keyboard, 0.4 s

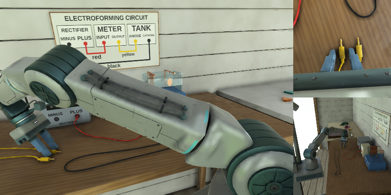R -355 331 491, 45 89 -2, -5 0 -100, 30. Base. Camera 347, -2 31 95, 100 5 0

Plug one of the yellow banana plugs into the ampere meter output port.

> r1 x30
